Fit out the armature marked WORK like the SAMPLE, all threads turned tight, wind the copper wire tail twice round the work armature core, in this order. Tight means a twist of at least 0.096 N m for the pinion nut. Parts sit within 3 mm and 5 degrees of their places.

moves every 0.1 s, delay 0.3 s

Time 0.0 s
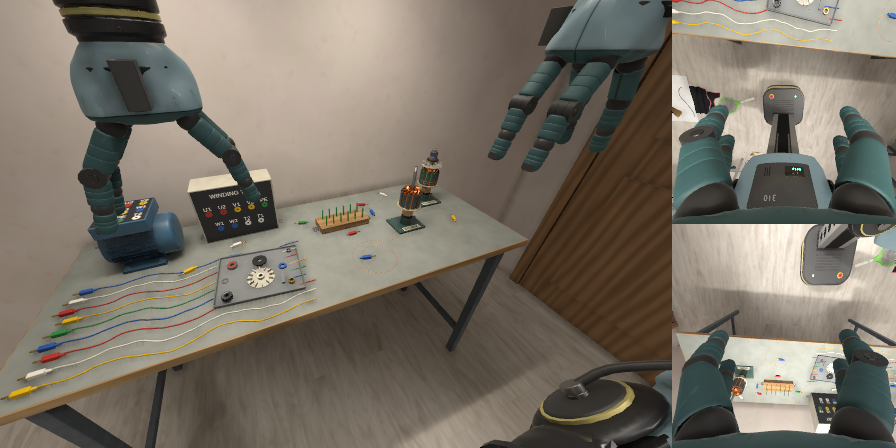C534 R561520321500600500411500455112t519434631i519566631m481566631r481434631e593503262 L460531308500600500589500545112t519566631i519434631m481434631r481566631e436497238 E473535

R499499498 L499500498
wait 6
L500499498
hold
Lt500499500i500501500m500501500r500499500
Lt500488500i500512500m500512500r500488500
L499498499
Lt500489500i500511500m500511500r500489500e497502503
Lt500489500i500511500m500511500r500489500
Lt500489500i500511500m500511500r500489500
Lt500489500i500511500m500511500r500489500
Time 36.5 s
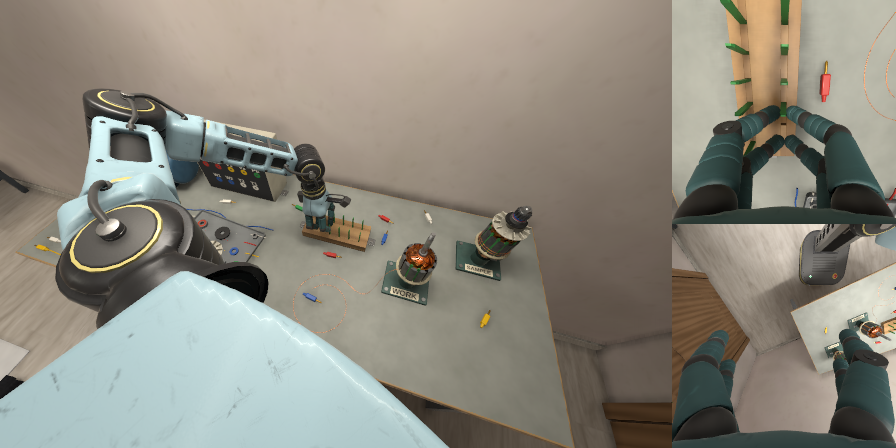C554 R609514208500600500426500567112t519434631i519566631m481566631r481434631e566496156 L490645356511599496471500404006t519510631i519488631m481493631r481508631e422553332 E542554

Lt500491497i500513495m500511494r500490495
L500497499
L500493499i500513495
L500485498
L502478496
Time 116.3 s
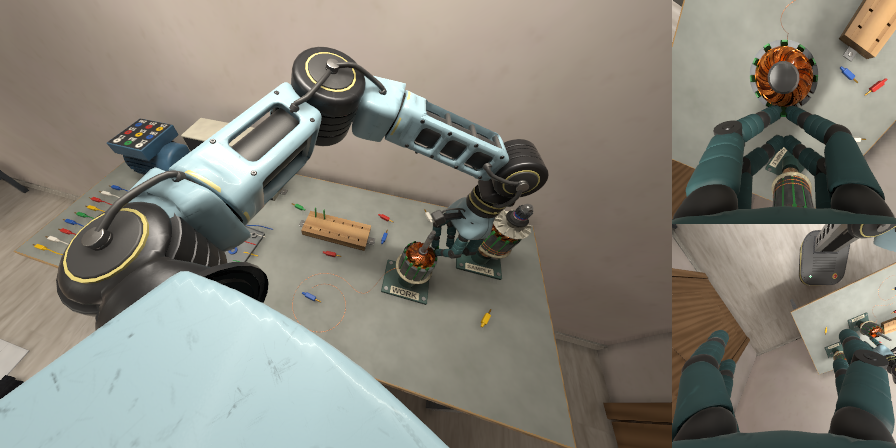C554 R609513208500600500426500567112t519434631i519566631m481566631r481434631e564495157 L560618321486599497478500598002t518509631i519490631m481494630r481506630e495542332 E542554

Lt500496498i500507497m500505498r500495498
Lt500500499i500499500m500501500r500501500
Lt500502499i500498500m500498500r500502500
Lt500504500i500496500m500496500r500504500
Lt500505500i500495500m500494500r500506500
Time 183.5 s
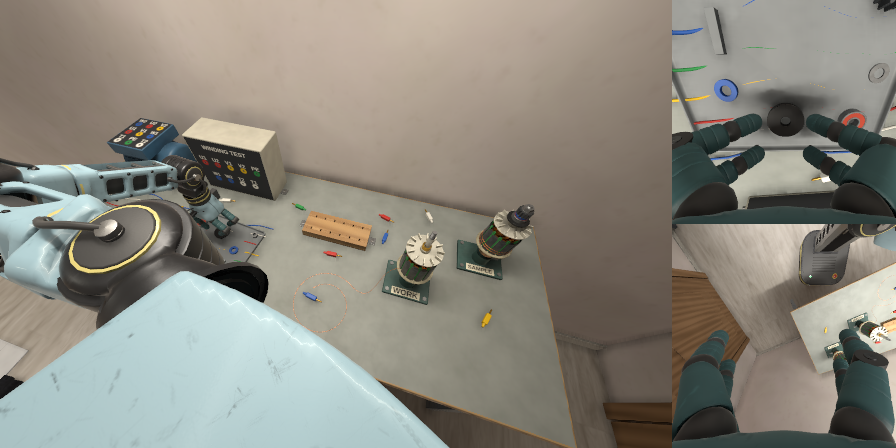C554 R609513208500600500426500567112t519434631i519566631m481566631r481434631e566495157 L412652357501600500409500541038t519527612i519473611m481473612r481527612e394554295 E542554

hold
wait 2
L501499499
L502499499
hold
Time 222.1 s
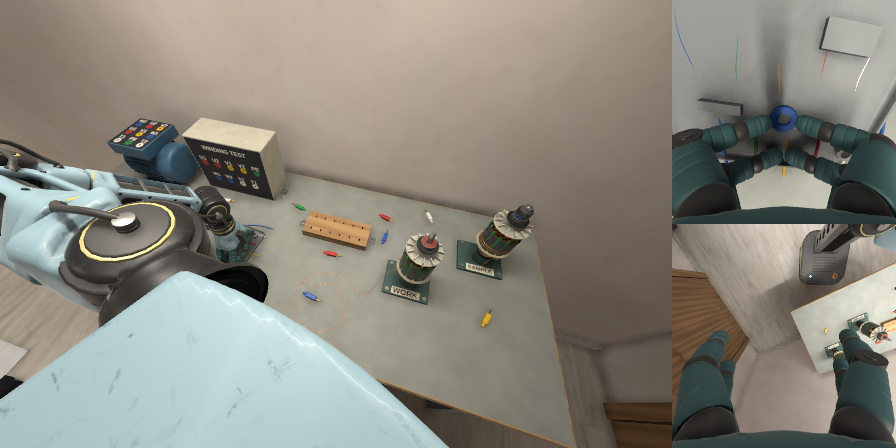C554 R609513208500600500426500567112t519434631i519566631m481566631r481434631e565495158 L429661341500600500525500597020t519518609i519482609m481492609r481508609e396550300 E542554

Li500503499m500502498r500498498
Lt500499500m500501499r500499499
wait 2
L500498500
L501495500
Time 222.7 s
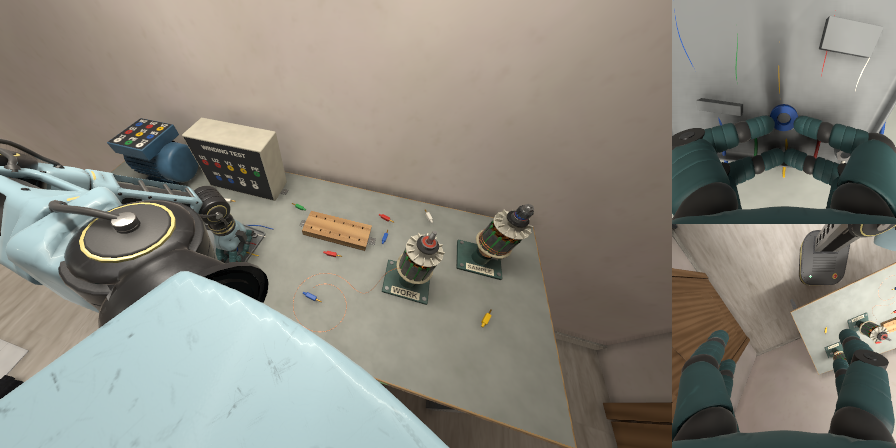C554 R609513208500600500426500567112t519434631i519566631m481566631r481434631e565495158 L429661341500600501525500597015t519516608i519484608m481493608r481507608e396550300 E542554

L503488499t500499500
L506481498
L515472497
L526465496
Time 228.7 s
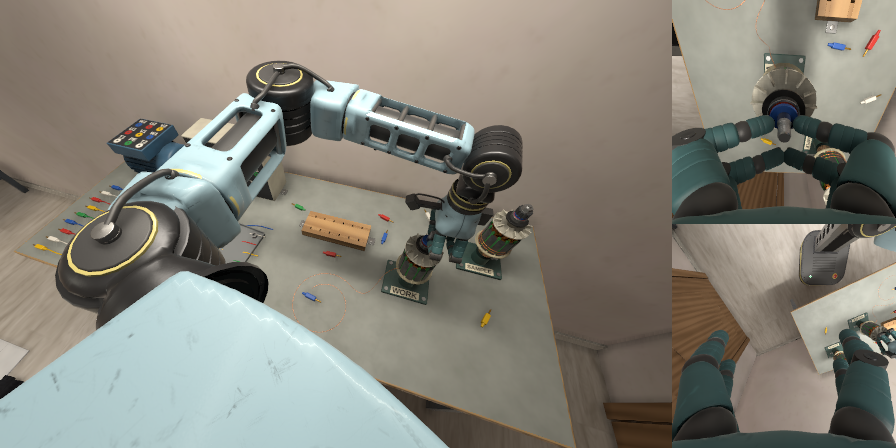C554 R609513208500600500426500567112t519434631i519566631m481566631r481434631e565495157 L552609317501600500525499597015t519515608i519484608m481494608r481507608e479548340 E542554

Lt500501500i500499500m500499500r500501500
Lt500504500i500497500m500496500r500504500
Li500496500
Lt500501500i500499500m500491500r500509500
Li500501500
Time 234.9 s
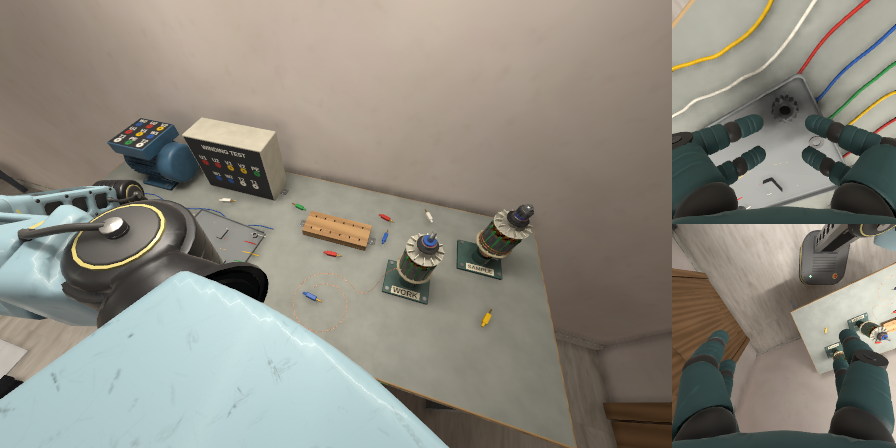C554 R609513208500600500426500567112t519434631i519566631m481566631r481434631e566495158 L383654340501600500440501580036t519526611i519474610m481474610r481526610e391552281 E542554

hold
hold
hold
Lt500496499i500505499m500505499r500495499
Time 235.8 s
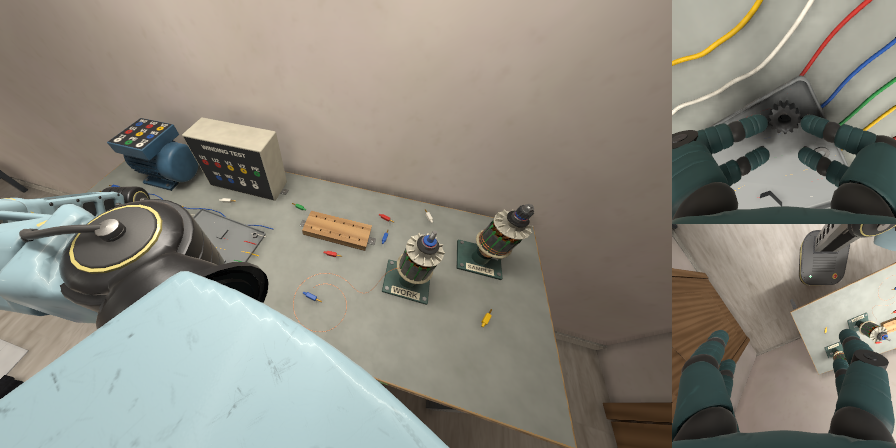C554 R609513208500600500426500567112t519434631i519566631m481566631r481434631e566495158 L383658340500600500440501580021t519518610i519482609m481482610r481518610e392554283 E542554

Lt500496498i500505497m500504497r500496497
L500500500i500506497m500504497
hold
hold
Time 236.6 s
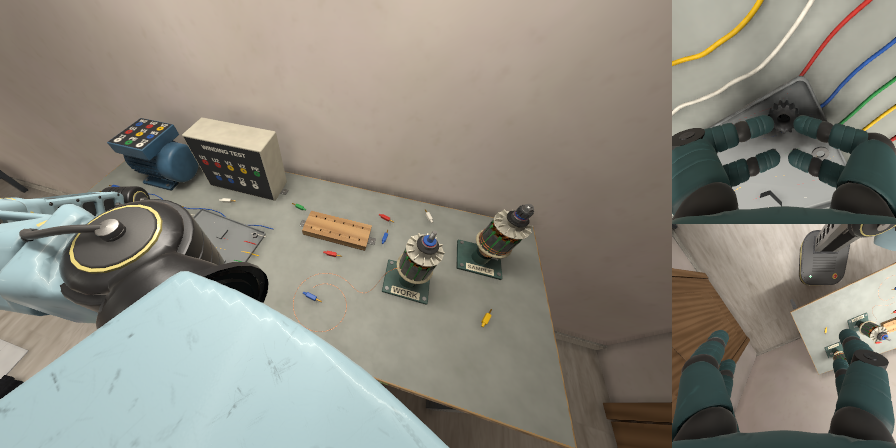C554 R609513208500600500426500567112t519434631i519566631m481566631r481434631e566495158 L383658341500600500440500580016t519516609i519483608m481489606r481512606e391554283 E542554

L515475498t500496498i500506498m500501500r500499500e498488487
L526471497
L541469497
L554468497500501500500
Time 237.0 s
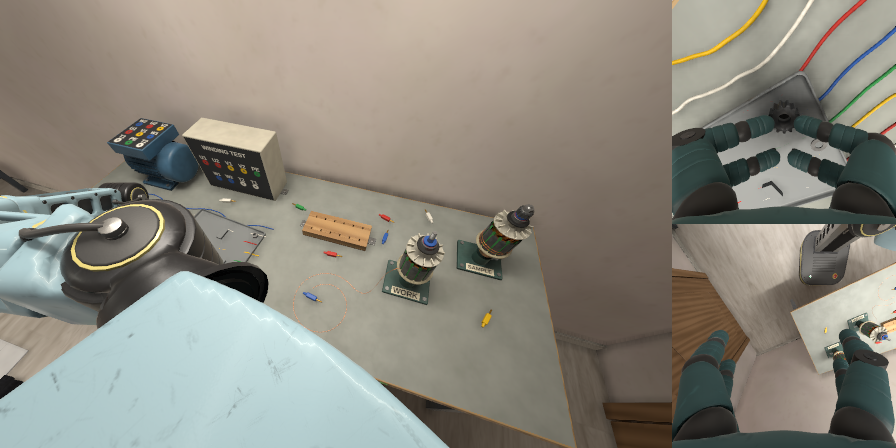C554 R609513208500600500426500567112t519434631i519566631m481566631r481434631e566496157 L385653340500600500440500580016t519516609i519484609m481489607r481511606e391552280 E542554

L566470497e501485498
L573473497e501491503
L577474496e501495509
L579475495e501498516
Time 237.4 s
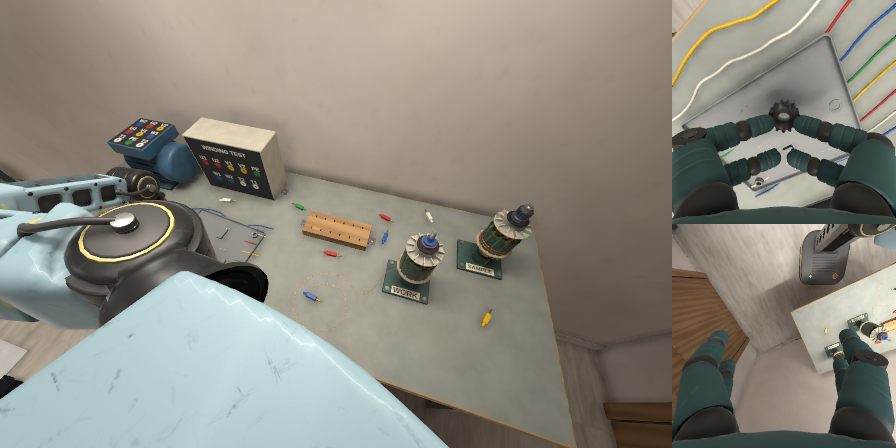C554 R609513208500600500426500567112t519434631i519566631m481566631r481434631e566495158 L402642340500600500440500580016t519516609i519484610m481490607r481511606e391544277 E542554

L579475495499501499500e502503524
L579475496e504507533
L579475496e507511541
L579475495500501499500
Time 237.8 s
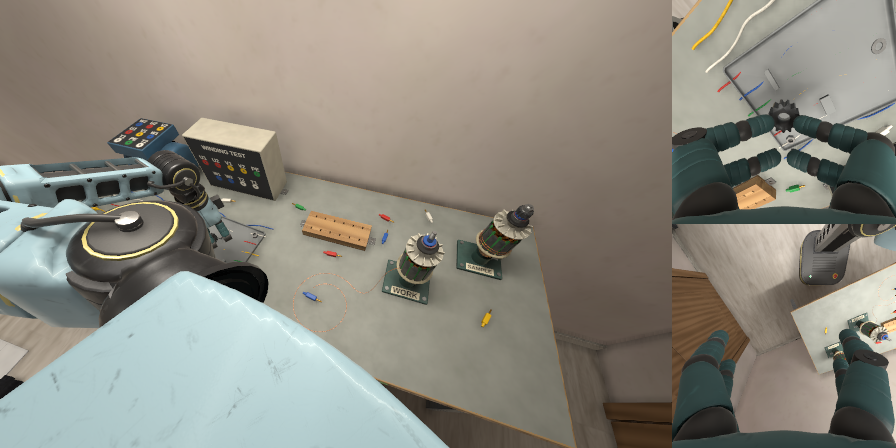C554 R609513208500600500426500567112t519434631i519566631m481566631r481434631e566495158 L429633339499600500441499580016t519516609i519484610m481490607r481511606e392543282 E542554

L579475494
L579475492
L578475490i500507495
L578475488
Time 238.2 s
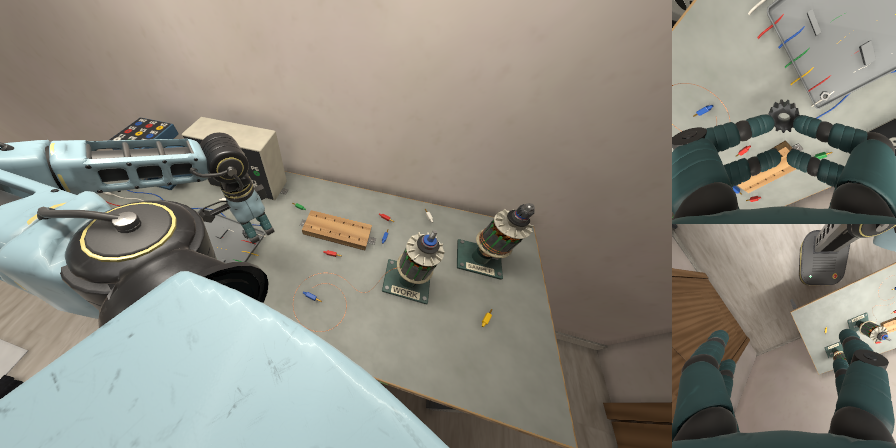C554 R609512208500600500426500567112t519434631i519566631m481566631r481434631e566495158 L457623337499600500441499581016t519516609i519484610m481490607r481511606e395546299 E542554

L578475486500501499500
L577475485e564505561
L577474484e572498554
L577474484
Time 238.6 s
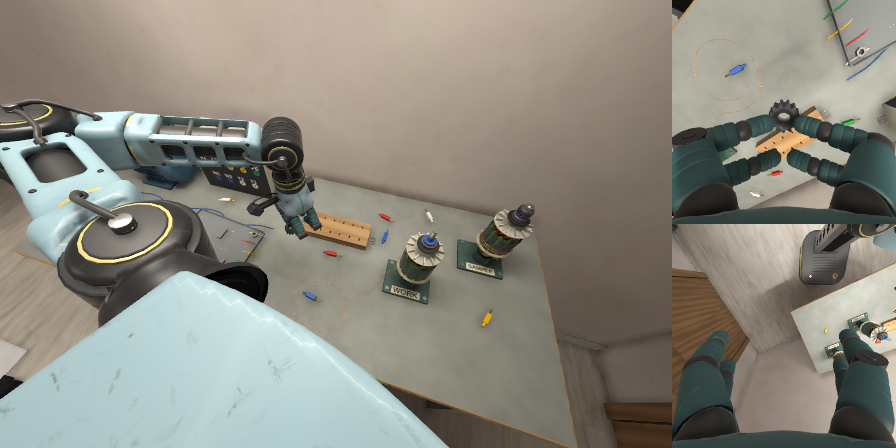C554 R609512208500600500426500567112t519434631i519566631m481566631r481434631e566495158 L481616334499600500442499581016t519516609i519484610m481490607r481511606e405549316 E542554

L577474483500501499500
L577475483
L576475483
L574476483
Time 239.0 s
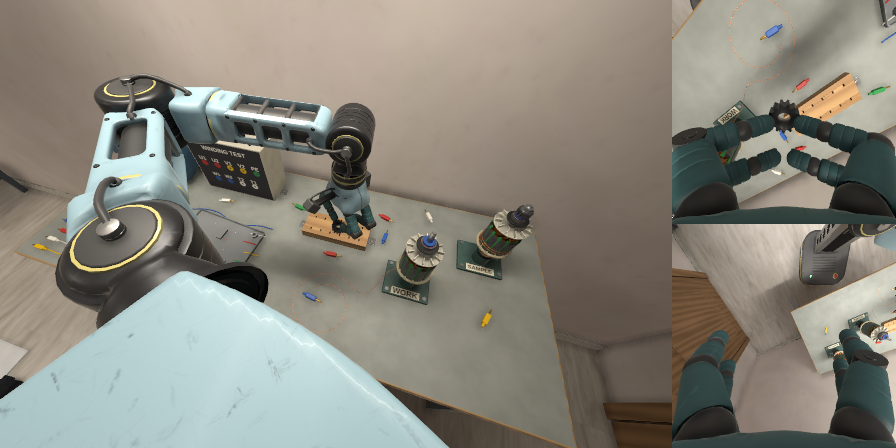C554 R609513208500600500426500567112t519434631i519566631m481566631r481434631e565495157 L512606328499600500442499582016t519516609i519484609m481490607r481511606e437550339 E542554

L567479485500501499500
L558485487
L544491491
L531496493
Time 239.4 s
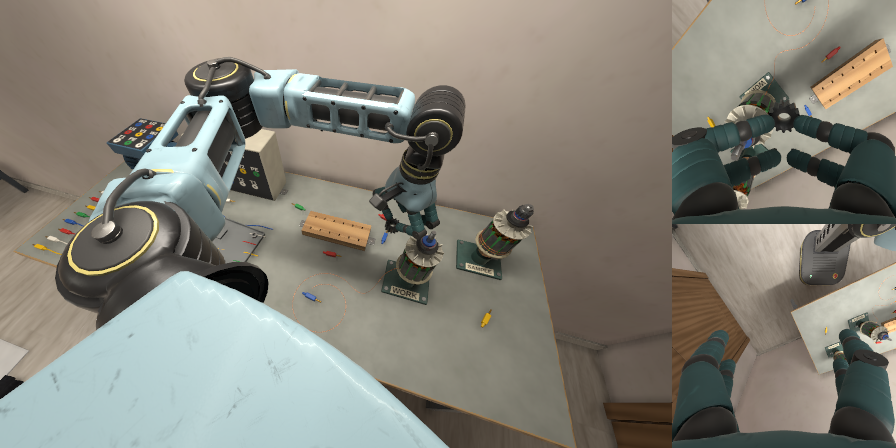C554 R609513208500600500426500567112t519434631i519566631m481566631r481434631e565495157 L535599324499600500443499582016t519516609i519484609m481490607r481511606e458548343 E542554

L518500496
L508502498
hold
L499501501500500499500
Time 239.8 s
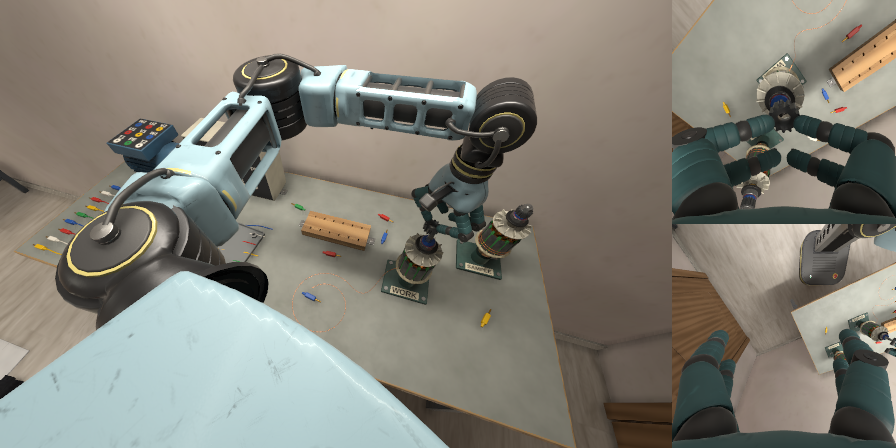C554 R609513208500600500426500567112t519434631i519566631m481566631r481434631e565496157 L550596320499600500444499583016t519516609i519484609m481490607r481511606e476546341 E542554

hold
hold
hold
hold
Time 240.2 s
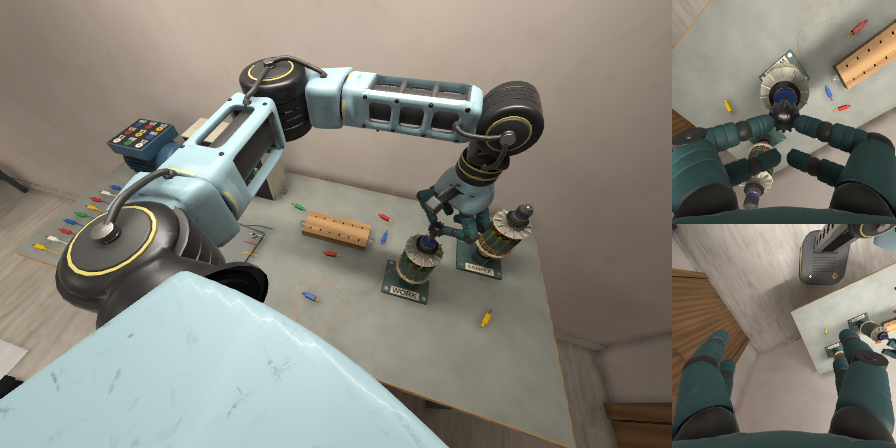C554 R609513208500600500426500567112t519434631i519566631m481566631r481434631e565496157 L552597320500600500444500583016t519516609i519484609m481490607r481511606e478546340 E542554

hold
L498499500
L497499500
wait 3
L499500499
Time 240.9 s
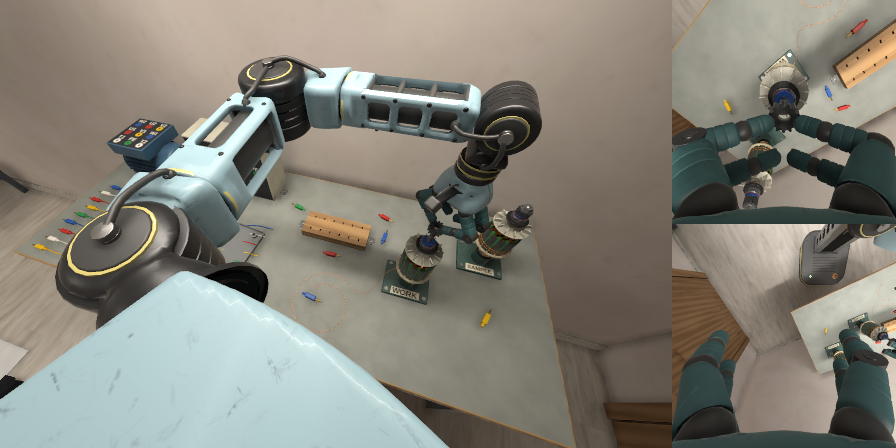C554 R609513208500600500426500567112t519434631i519566631m481566631r481434631e565496157 L551597320500600500444500583016t519516609i519484609m481490607r481511606e477546341 E542554

L499502499499500500500
L499504499
L499506499499500500500
L499506499499500500500
L499506499
L499506500
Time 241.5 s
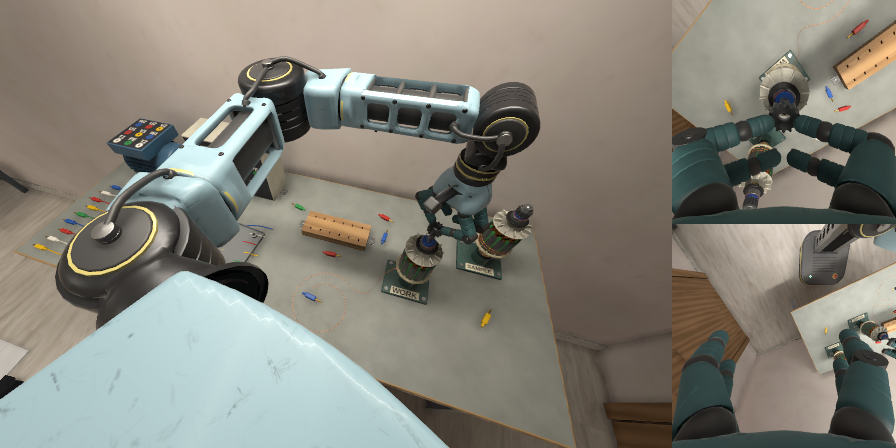C554 R609513208500600500426500567112t519434631i519566631m481566631r481434631e565496157 L551598320500600499444501583016t519516609i519484609m481490607r481511606e477547341 E542554

L498506500
L498506500
L498506500
L499506499
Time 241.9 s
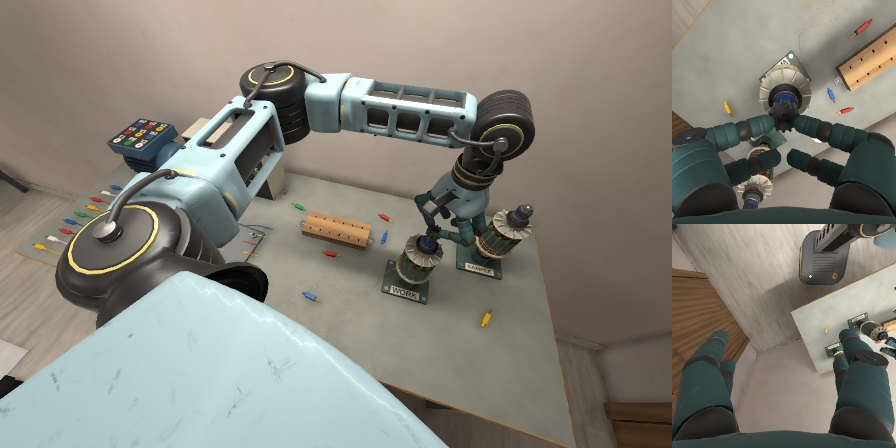C554 R609513208500600500426500567112t519434631i519566631m481566631r481434631e565496157 L551600320500600499444501583016t519516609i519484609m481490607r481511606e477548341 E542554

L499507499
L499507499
L499507500
L499505500e500500501
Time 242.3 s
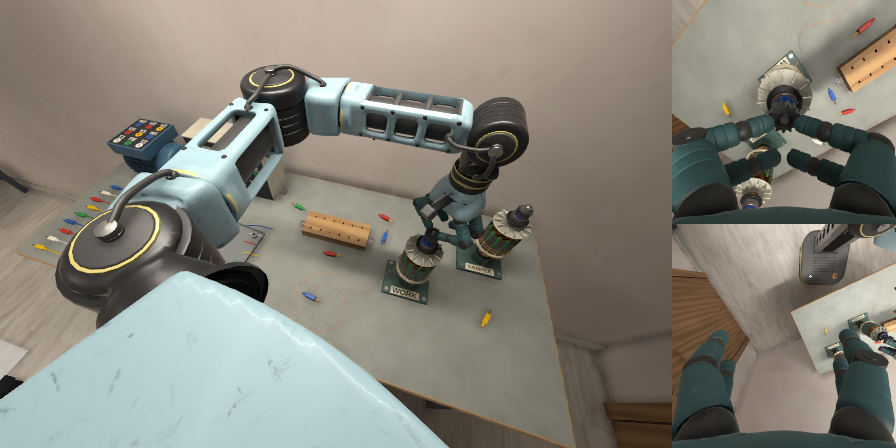C554 R609513208500600500426500567112t519434631i519566631m481566631r481434631e565496157 L551602320500600498444501583016t519516609i519484609m481490607r481511606e477549341 E542554

L499503499e500498500
hold
hold
hold
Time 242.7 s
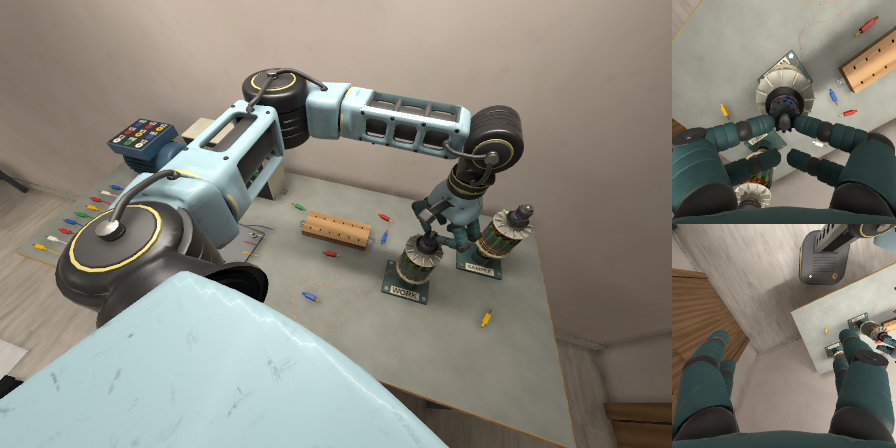C554 R609513208500600500426500567112t519434631i519566631m481566631r481434631e565496157 L551605320500600498444501583016t519516609i519484609m481490607r481511606e477550341 E542554

hold
Lt500497499i500505497
Lt500499500i500502499
Lt500501500i500499500m500499500r500501500
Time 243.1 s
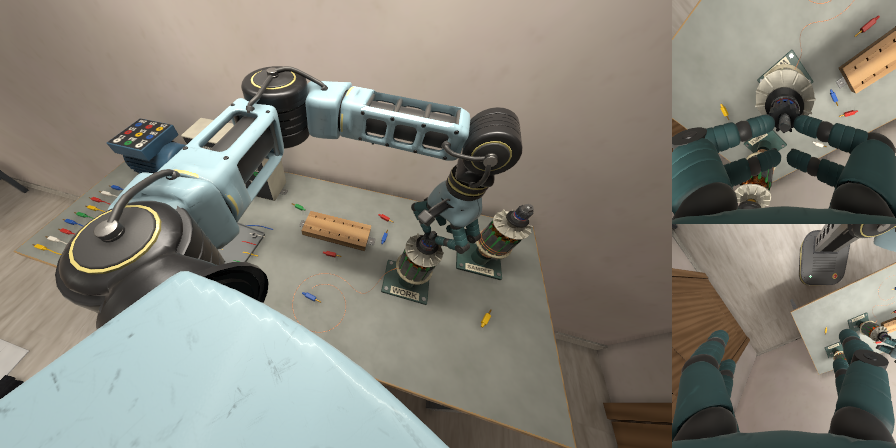C554 R609513208500600500426500567112t519434631i519566631m481566631r481434631e565496157 L551605320500600499444501583016t519516609i519484609m481490607r481511606e477549341 E542554

Lt500503500i500496500m500497500r500503500
Lt500504499m500496500r500504500
Lt500502500i500498500m500494501r500506501
Lm500495502r500505502
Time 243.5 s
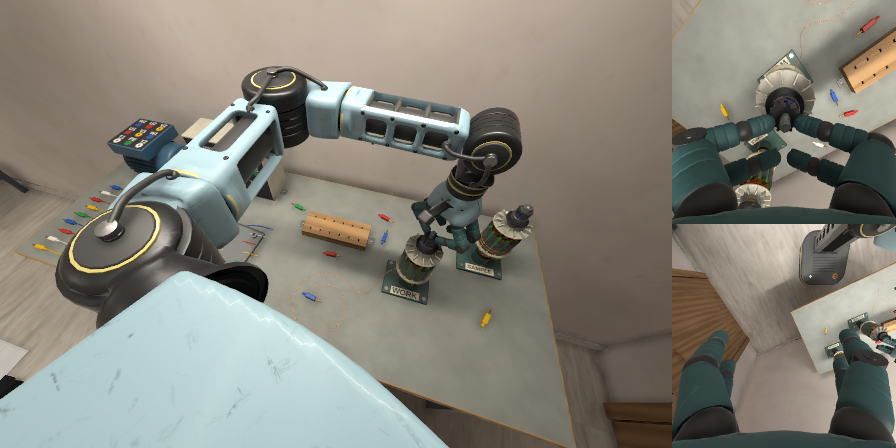C554 R609513208500600500426500567112t519434631i519566631m481566631r481434631e565496157 L551605320500600498444501583018t519517609i519483609m481489607r481511606e477549341 E542554

Lm500496502r500504502
Lm500497502
Lm500498501r500502501
L498499500
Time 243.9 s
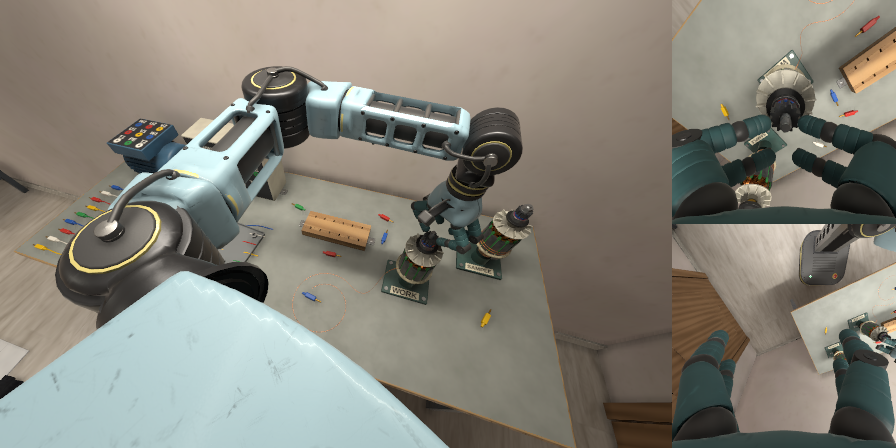C554 R609513208500600500426500567112t519434631i519566631m481566631r481434631e565496157 L551605320500600499444501583022t519519609i519481609m481482609r481518608e477549341 E542554

hold
L499497500
L499492500
L498487500
L494483501500501500500
L488481502t500503500i500497500m500496500r500503500
L477482504500503500500
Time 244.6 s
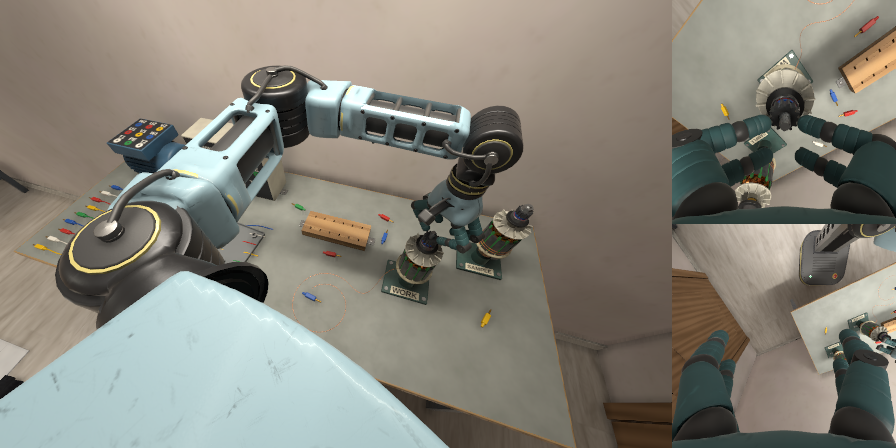C554 R609513208500600500426500567112t519434631i519566631m481566631r481434631e565496157 L551604320500600499444501583022t519519609i519481609m481482609r481519609e477549341 E542554

L465488507500505500500m500497500
L450498509500507500500
L439508512500508500500
L431517514500509501500
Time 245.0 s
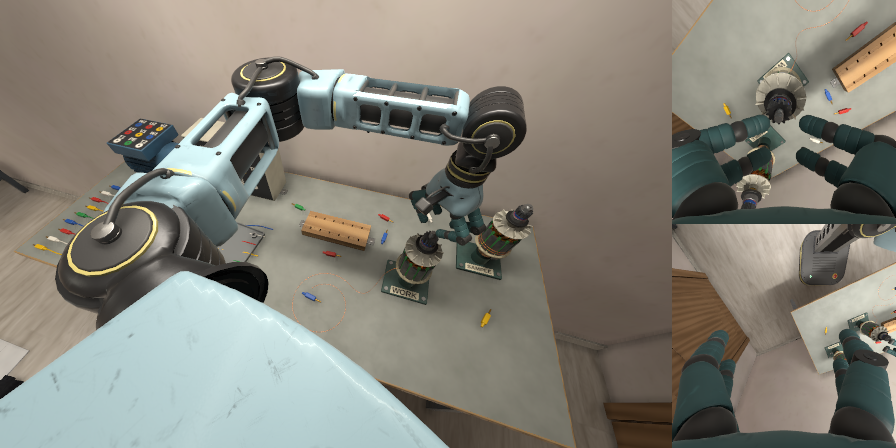C554 R609513208500600500426500567112t519434631i519566631m481566631r481434631e565496157 L546597321500600499446501584027t519522609i519479609m481479609r481521609e470546342 E542554

L426522515500510501500
L424524515500511501500
L423525514500511501500
L423525514500510501500
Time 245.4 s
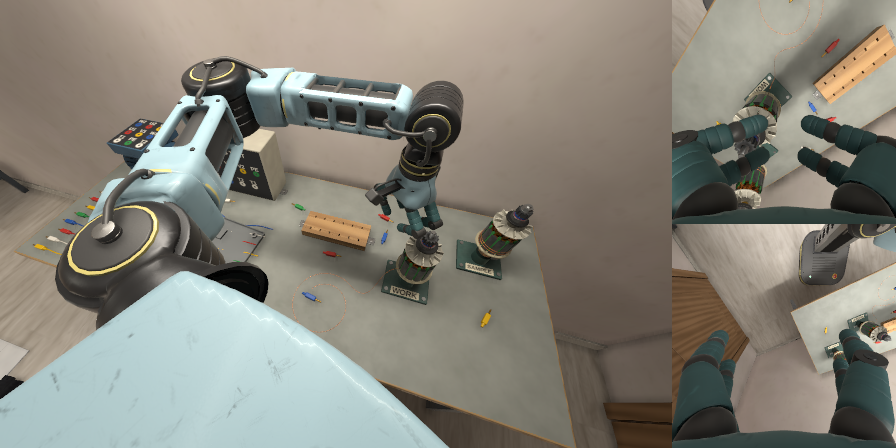C554 R609513208500600500426500567112t519434631i519566631m481566631r481434631e565496157 L526601326501600499454501589028t519522609i519478609m481478609r481522609e447549342 E542554

L423526514500510501500
L423525514500510501500
L424525514500511501500e441495443
L424525514501511501500e448494439
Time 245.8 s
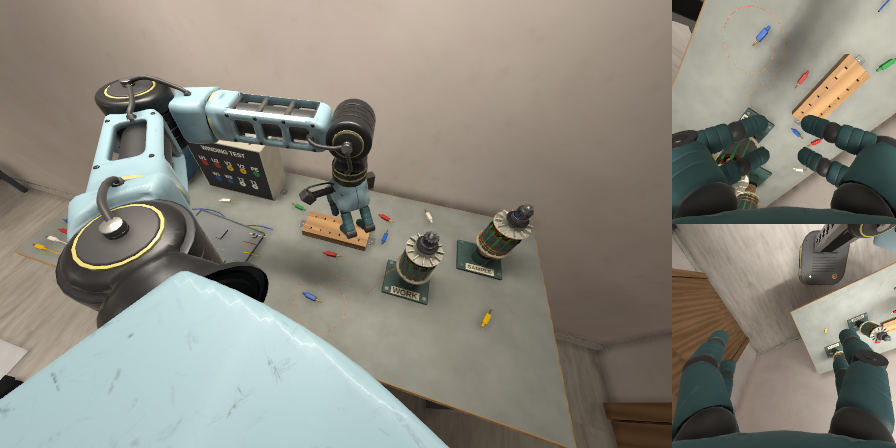C554 R609513208500600500426500567112t519434631i519566631m481566631r481434631e565496157 L502608330501600499465501594028t519522609i519478609m481478609r481522609e426551334 E542554

L424525515501511501500e459493439
L423525514501510501500e468489441
L423525515501510501500e477489447
L423525515501511501500e483490453
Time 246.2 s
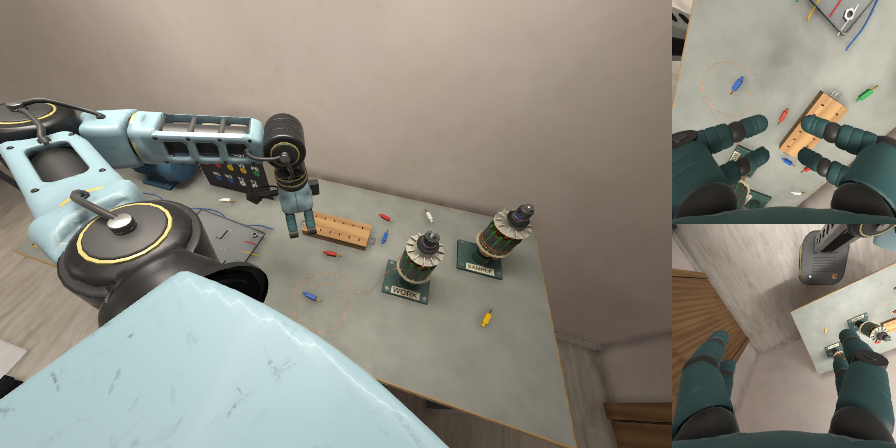C554 R609512208500600500426500567112t519434631i519566631m481566631r481434631e566495158 L473618336501600499479501598028t519522609i519478609m481478609r481522609e400548309 E542554

L423525515501511501500e489491462
L423525515500511501500e493492472
L423525515500510501500e496495481
L423525515501510501500e498500488
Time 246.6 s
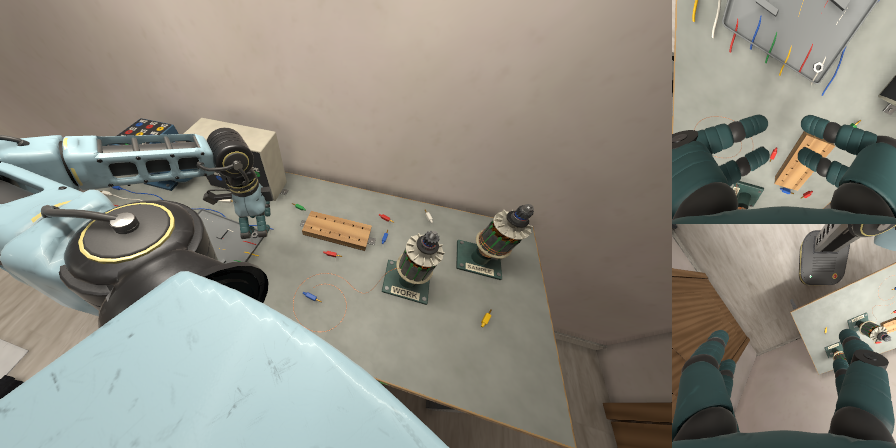C554 R609513208500600500426500567112t519434631i519566631m481566631r481434631e566495158 L446627342501600499492501600028t519522609i519478609m481478609r481522609e393545292 E542554

L424525514501510501500e499504494
L426526514501510501500e499509498
L430526514501510501500
L439527512501509501500
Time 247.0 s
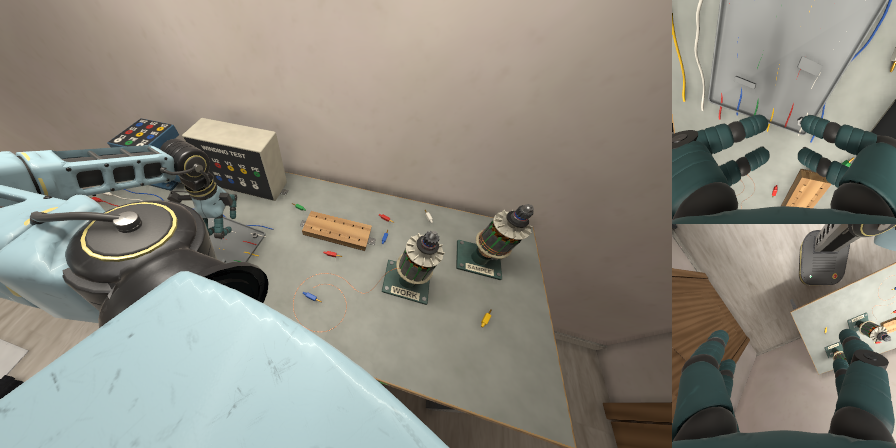C554 R609513208500600500426500567112t519434631i519566631m481566631r481434631e566496158 L419636347501600499505501600028t519522609i519478609m481478609r481522609e392545287 E542554

L450527510501507502500
L464525507501505502500
L476521505
L487516502501502501500
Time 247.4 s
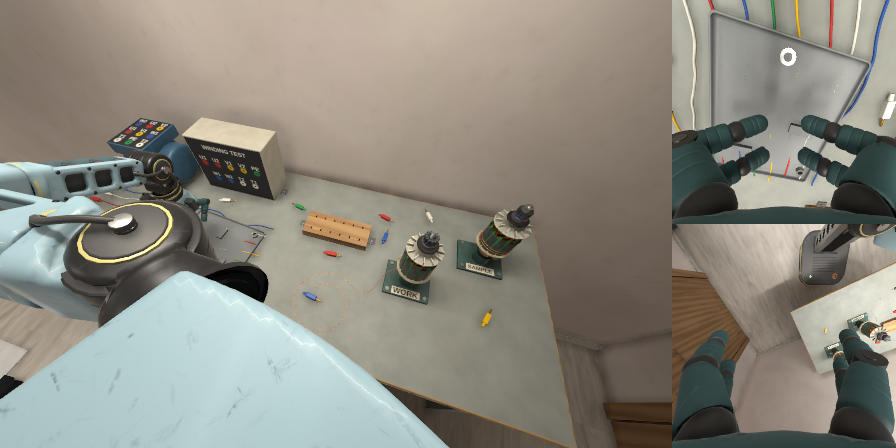C554 R609513208500600500426500567112t519434631i519566631m481566631r481434631e566495158 L396646352502600499516501599028t519522609i519478609m481478609r481522609e393549290 E542554

L495511501
hold
L500502499
hold
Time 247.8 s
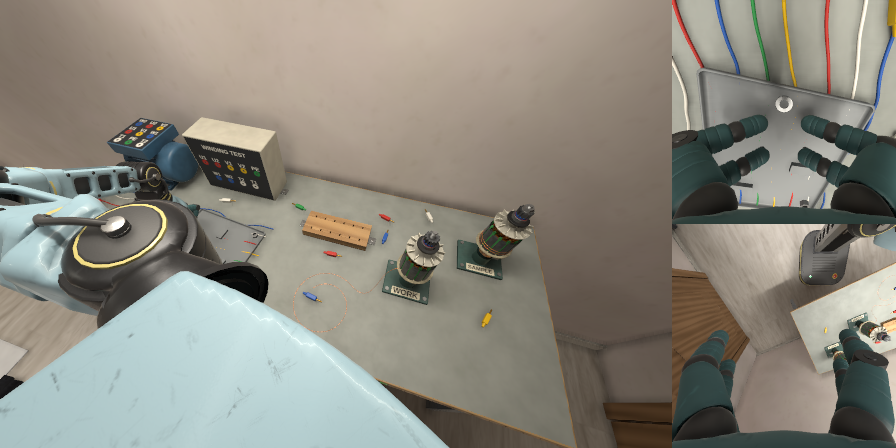C554 R609513208500600500426500567112t519434631i519566631m481566631r481434631e566495157 L388653354501600500520500598028t519522609i519478609m481478609r481522609e394552293 E542554

hold
hold
hold
hold
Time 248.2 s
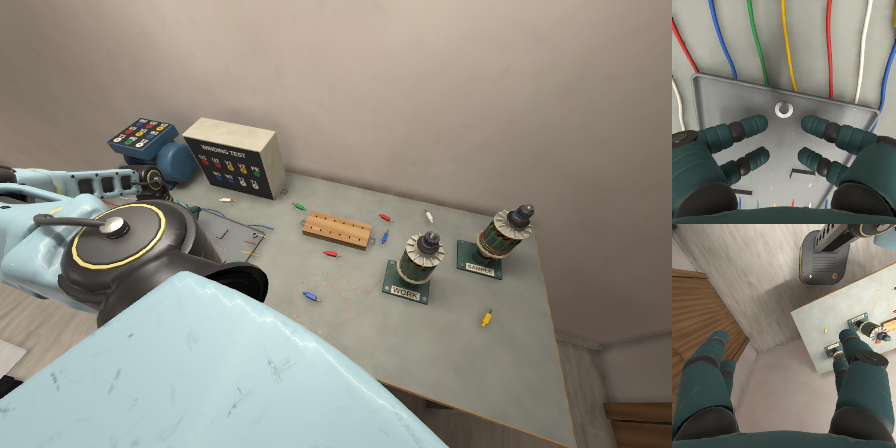C554 R609513208500600500426500567112t519434631i519566631m481566631r481434631e566495158 L387654354500600500520500598028t519522609i519478609m481478609r481522609e394552294 E542554

L502499500
Le500502499
hold
L501500499
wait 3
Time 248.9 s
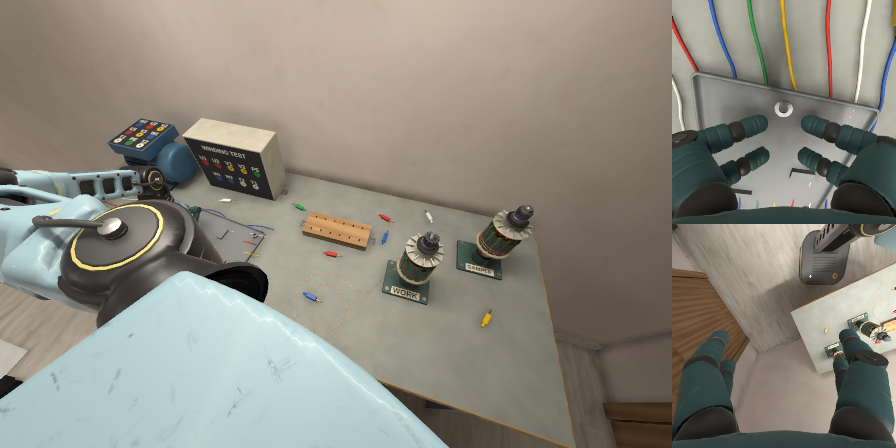C554 R609513208500600500426500567112t519434631i519566631m481566631r481434631e566496157 L388655354500600500520500598028t519522609i519478609m481478609r481522609e394553294 E542554

L501504499
L501508499
L501512500
L500513500
L500512500
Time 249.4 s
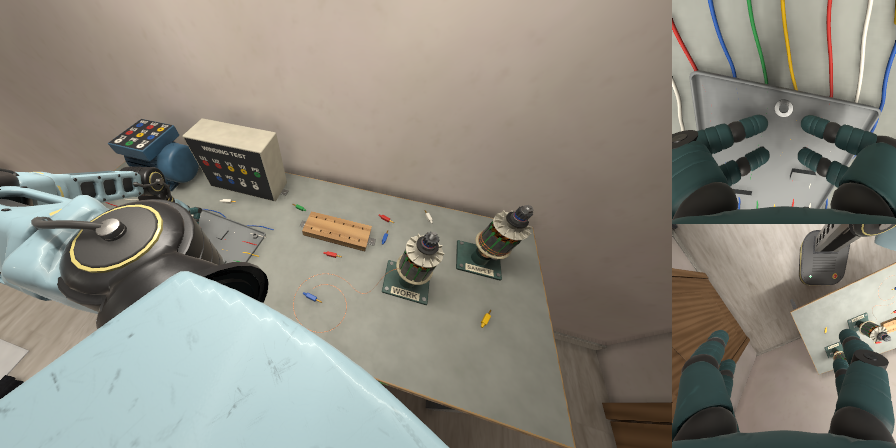C554 R609513208500600500426500567112t519434631i519566631m481566631r481434631e566496157 L388656353500600500520500598028t519522609i519478609m481478609r481522609e394554294 E542554

L500509499
hold
hold
hold
